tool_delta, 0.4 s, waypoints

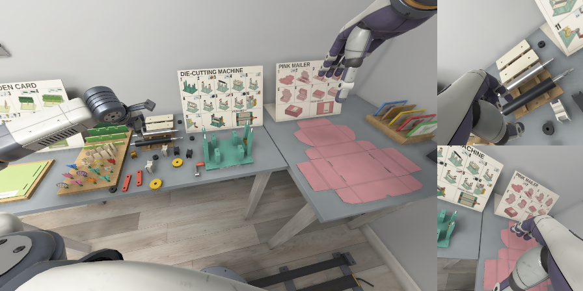R 232 136 308, 0 100 0, 23 0 97, 96, tips 15 -12 123, 21 106 124, 4 106 125, -13 107 122, -28 104 102. L -299 407 453, 1 100 1, 22 1 -98, 23, tips 15 -20 125, 16 -73 125, 6 -43 75, -10 -40 66, -21 -39 60. Base. Camera 540, 0 72 69, 100 0 0

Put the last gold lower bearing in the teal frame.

R500500500 L416485547499499464501t500500500i500500500m500500499r500500500l500500500
